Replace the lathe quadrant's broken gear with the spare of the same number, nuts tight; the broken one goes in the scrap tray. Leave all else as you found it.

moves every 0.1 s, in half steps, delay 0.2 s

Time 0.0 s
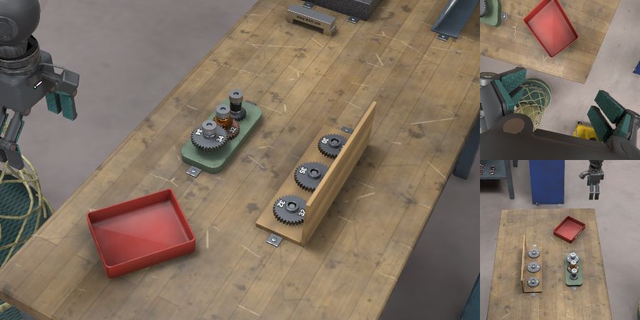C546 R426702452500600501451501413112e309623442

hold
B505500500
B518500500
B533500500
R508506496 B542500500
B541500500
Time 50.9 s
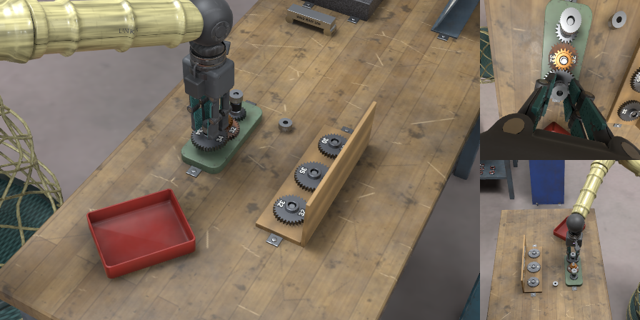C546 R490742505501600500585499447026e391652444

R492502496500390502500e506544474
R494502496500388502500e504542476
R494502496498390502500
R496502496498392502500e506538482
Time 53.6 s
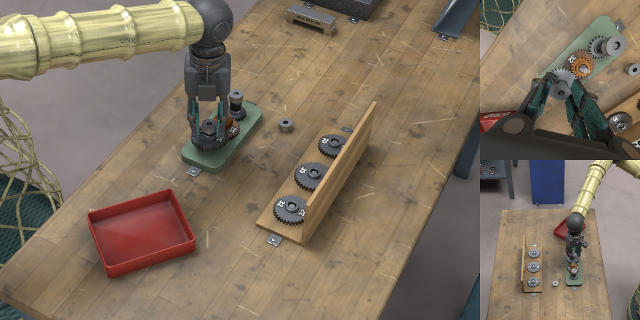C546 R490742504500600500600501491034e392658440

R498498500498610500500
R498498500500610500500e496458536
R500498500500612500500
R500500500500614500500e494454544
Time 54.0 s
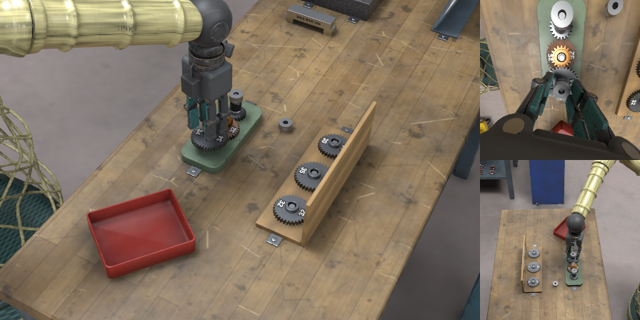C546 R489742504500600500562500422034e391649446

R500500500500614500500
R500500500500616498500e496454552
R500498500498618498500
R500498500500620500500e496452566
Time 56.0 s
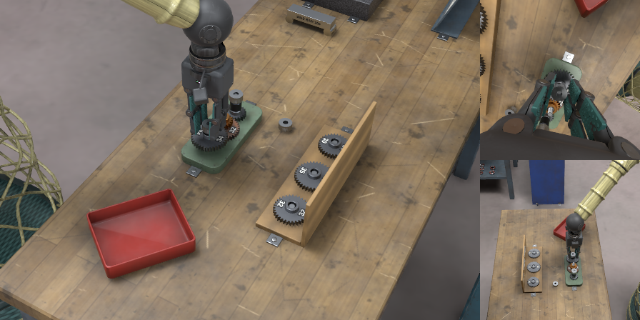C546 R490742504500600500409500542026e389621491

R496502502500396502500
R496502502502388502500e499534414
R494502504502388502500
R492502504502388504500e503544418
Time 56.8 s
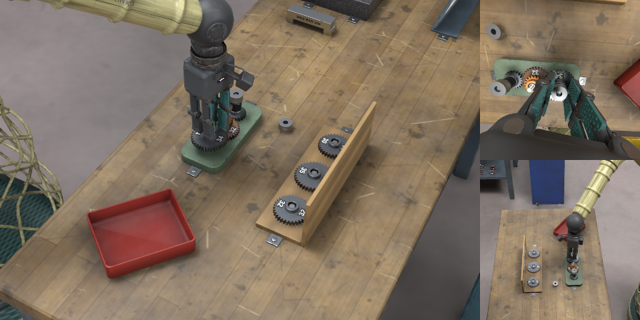C546 R491741504502600500441501419026e389631466

R488502502500388506500e506552444
R488502500500388506500e506550450
R488502500500388504500e506550454
R488502498500388504500e506550456
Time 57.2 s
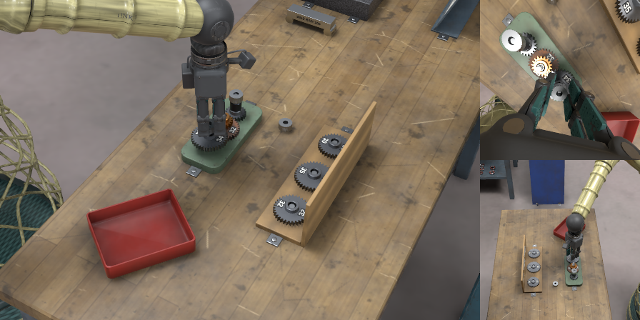C546 R491741504501600500519500402026e390642454

R490502498500388504500e506548460
R490502498500388504500e506546466
R492502498498388504500e506546470
R492502496498388502500e506546470
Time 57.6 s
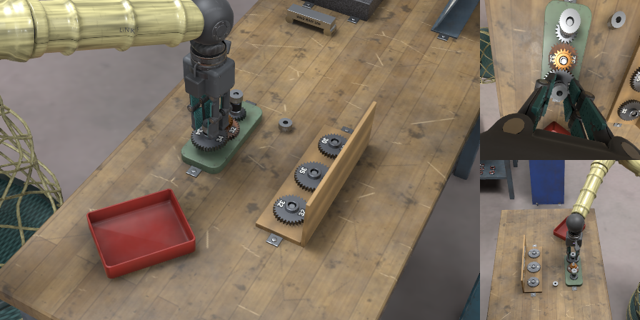C546 R491741505501600500585499447026e391651445

R494500496500388502500e504542472
R494500496500388502500
R496498496500390502500e504540478
R496498496498392502500
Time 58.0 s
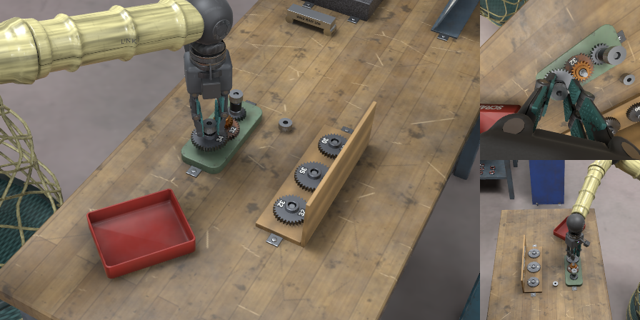C546 R490741505501600500597499526026e392660439

R496498498500394502500e506536484
R498496498498394502500e506536484
R498496500498418502500
R498496500500458500500
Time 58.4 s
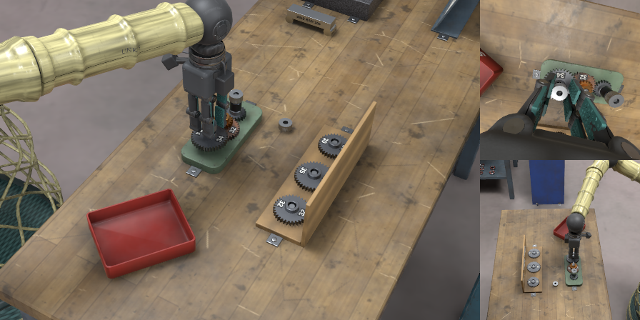C546 R490741504500600500550500587026e393668435

R500496500500488500500
hold
hold
R500480500500504500500
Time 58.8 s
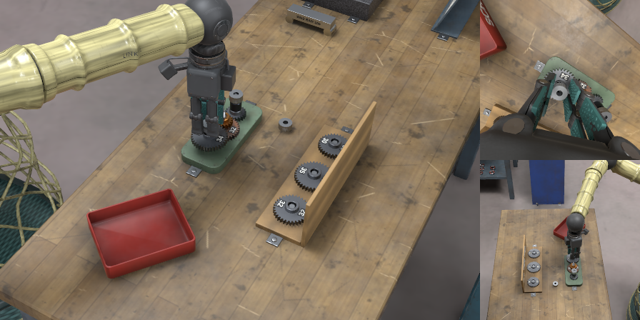C546 R490741504500600500524500597026e394671434

R502464494500510500500
R514446462498534498500e486476500
R529440424498560496500e480474494
R543458380496574498500e476480488
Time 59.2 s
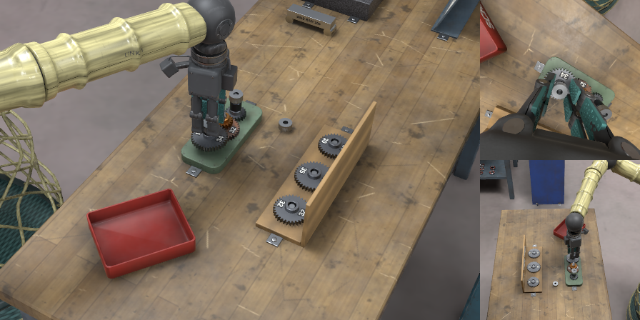C546 R490739504499600501529499596026e394671434

R543502380498572500500e488502488
R532516430498546500500
R510508480
hold
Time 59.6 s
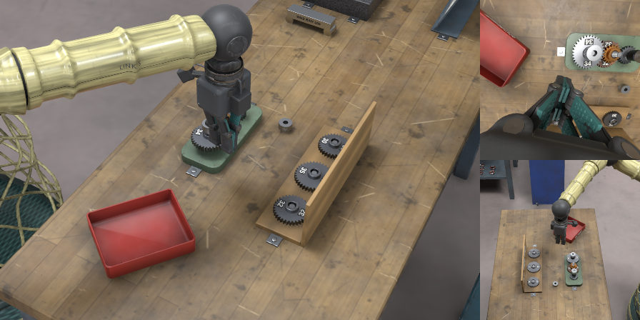C546 R498733481500600500571500570000e390668432

hold
R500502500500500500500
hold
hold
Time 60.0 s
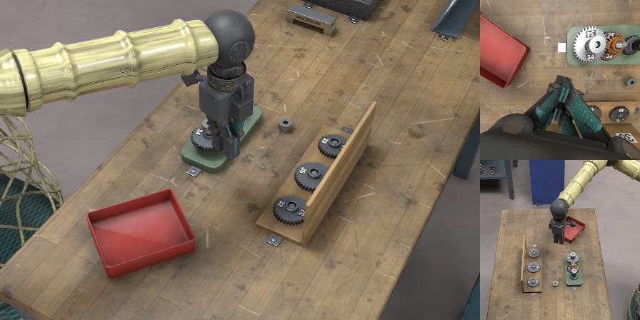C546 R498734481500600500573500568000e390668432

R494500518500542500538
R488502534500582500500e500470518
R486500542500598500500e500464522
R486500542500600500500e500462524
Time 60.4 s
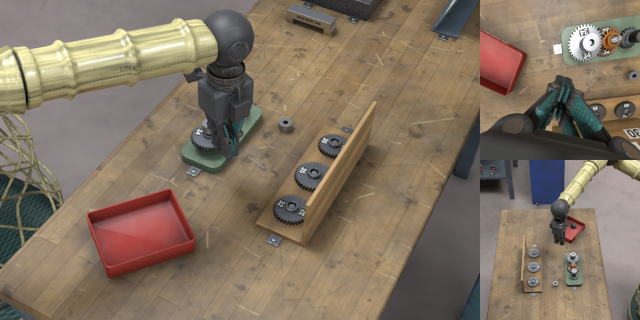C546 R497734483500600500586500552008e390667432

R486500540500600500500e498460526
R486500540500600500500e498458530
R486500540500600500500e498456532
R486500540500600500500e498454536
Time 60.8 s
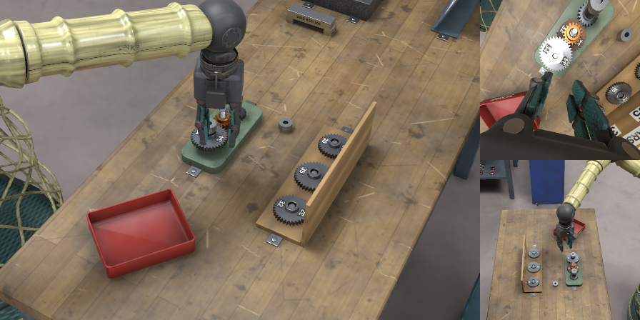C546 R494734492500600500598500481038e390659437

R484500540500600500500e498454540
R484502540500602500500e498452544
R488500536500594500500e498454544
R492500524500556500500e498472528
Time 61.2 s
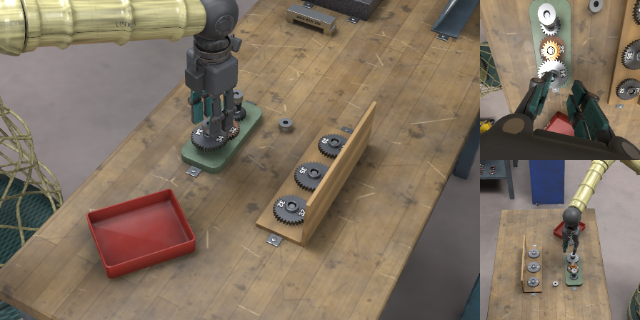C546 R491735500500600500559500419038e389649445

R498500508500520500500e498492508
hold
hold
R500512502
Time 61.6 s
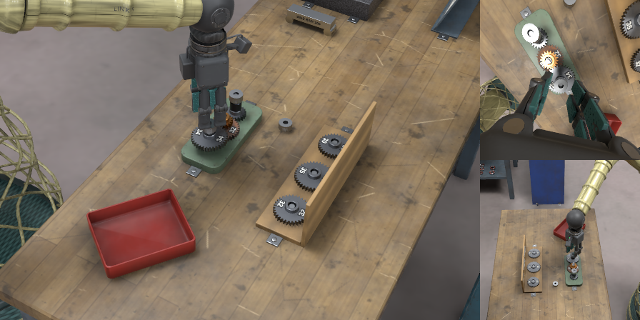C546 R490735504500600500527500404038e389643451

R500526500
R502532500
R500526500
R500516500
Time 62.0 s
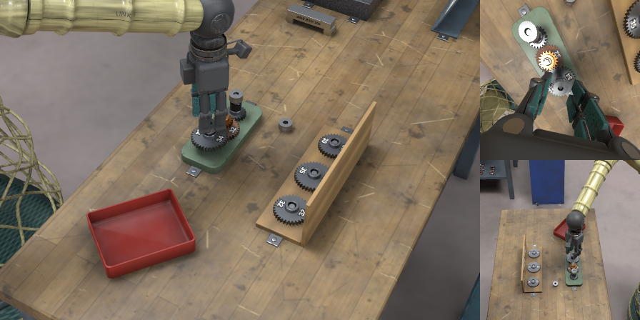C546 R490738504500600500527500404038e390644451

R500506500500500498462
hold
hold
hold
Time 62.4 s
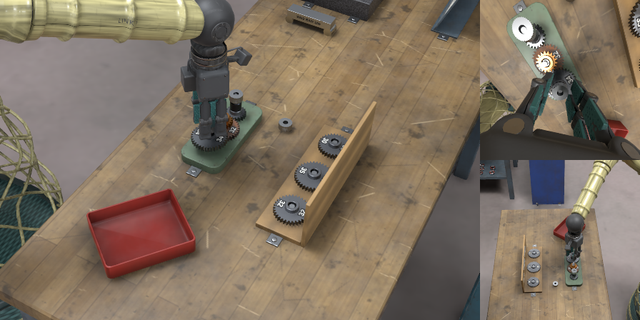C546 R490742504500600500528500404027e391645451

hold
hold
R498498502500458500500e504520482
R498498502500416502500
R498498500500400502500e506544464
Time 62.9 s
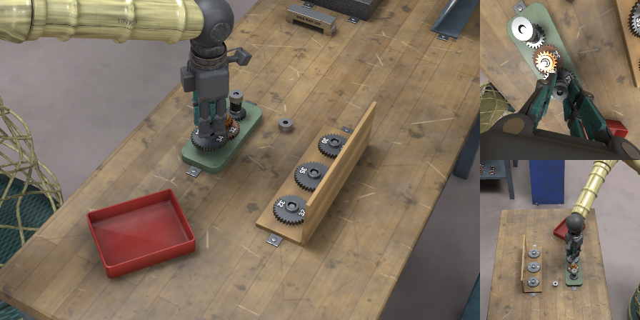C546 R490742504500600500531500405024e391645451

R500498500500398500500
R500498500500398500500e506542470
R500498500500400500500
R500498500500400502500e506540474
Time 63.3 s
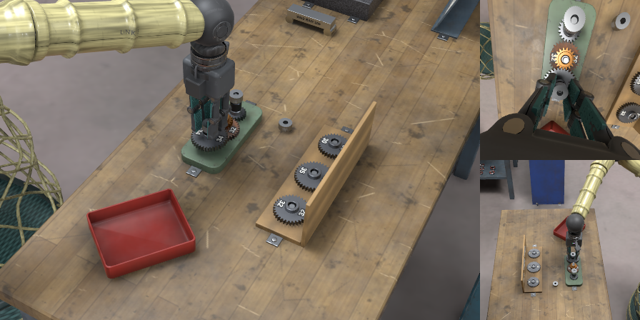C546 R490742504500600500587500450024e392653444

R500500502500400502500
R500500502500400500500e504538478
R500498500500400500500
R500498500500398500500e504536482
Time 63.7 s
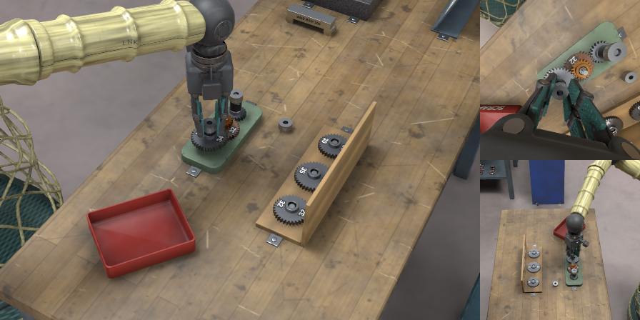C546 R490741504500600500598500522024e393661439

R500498500500398500500
R500498502500400500500e504532486
R500496500500408500500
R500498500500440500500
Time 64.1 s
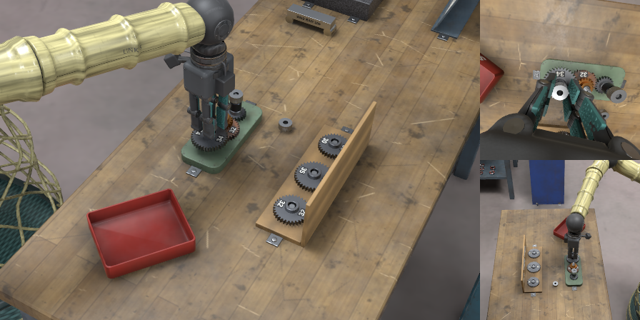C546 R490741504500600500556500583024e394668435

hold
hold
hold
R500484500500504500500e500498500
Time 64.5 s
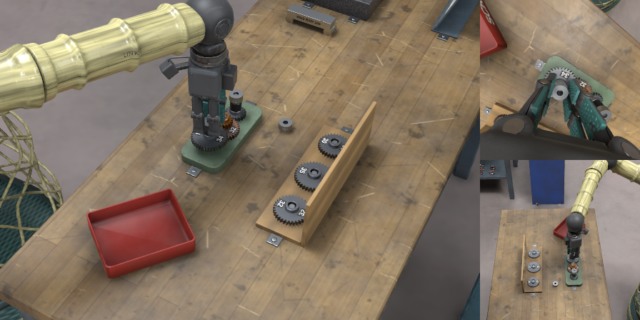C546 R490740504500600500524500597024e394672434

R502468494500510500500e496488502
R514458464500534500500e488482498
R528460428500558500500e482480494
R539478394500570500500e482490488
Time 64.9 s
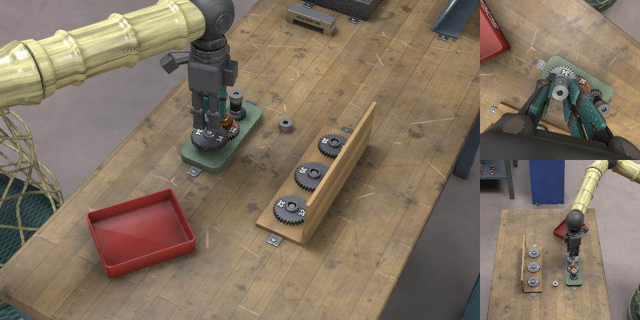C546 R491736503500600500530500595024e393670434

R543504382500574500500e488504486
R537548400498582500500e496518486
R526586428498584498500e506526490
R514602462498572498500e508528492
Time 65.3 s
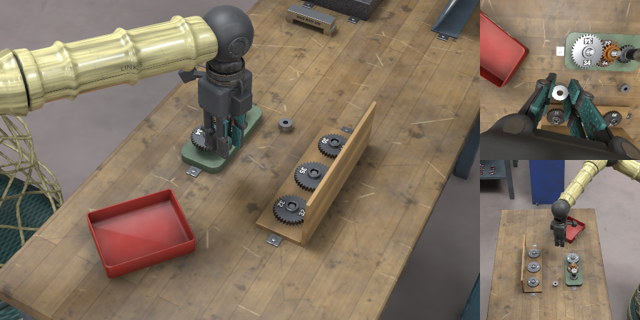C546 R499734481499600501574500567024e390669432

R504594486498556498500e510528496
R498568500498532500500
R498540504
R500516504
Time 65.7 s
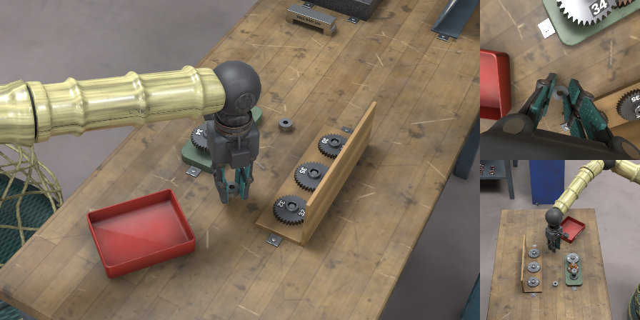C546 R501754473500600500597500525024e392675430

R500506502
hold
hold
R500500500500500500513
R500492500500504500500
